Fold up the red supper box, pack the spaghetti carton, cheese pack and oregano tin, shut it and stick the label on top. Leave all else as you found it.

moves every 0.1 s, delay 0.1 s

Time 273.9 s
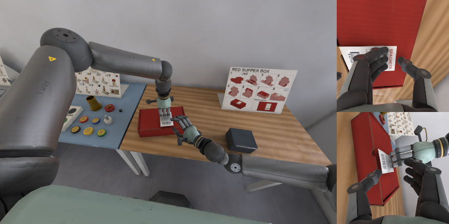C548 R514625336434519573508405531058t500463645i523535646m500539646r477535646e630592261 L496633364498599514489486598019t500520645i523483647m500483646r477483646e439528322

R545490504512489497500m500499500 L500504470
R550489506511490497500 L501503469m500495502r500495502
R551489508508493498500m500498500 L504503472i500496501
R550489511505495499500e513478481 L507502479i500496501m500493502r500494502
R547491513503497500500e509481487 L509502494r500493502
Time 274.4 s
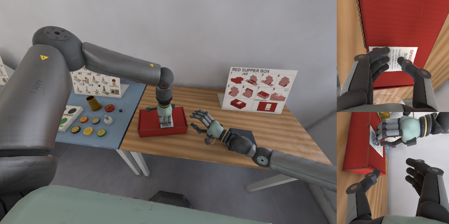C548 R540619339424509564499401512061t500461645i523538646m500539646r477538646e642577247 L498633350498599515489485598018t500519645i523484646m500484646r477484646e436527321

R543492513 L509502510i500497501
R531495510 L505502522m500495501
R518497506 L499502531i500501500
R507498503 L495503535500500500500
L494503534m500500501r500500501e510504501
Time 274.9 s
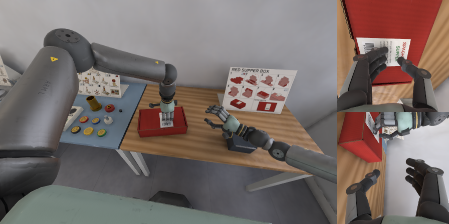C548 R558616345422507563499401510060t500461645i523538646m500539646r477538646e645570241 L501633360499599514490486599024t500519645i523481647m500478647r477478647e441528322

L493502533m500502500r500502500
L493498530m500503499
L492486518m500504499r500503500
L490472504r500503499
L482466493m500502500
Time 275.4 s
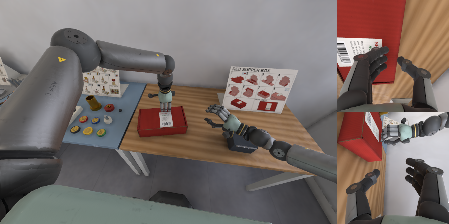C548 R558616344422507563499401510060t500461645i523538646m500539646r477538646e645570240 L497628373498599513490487599021t500520645i523482647m500480647r477480648e444528321

L474470486
L465477482
L458483479e457485486
L454486476e455487483
L452486474e454489480
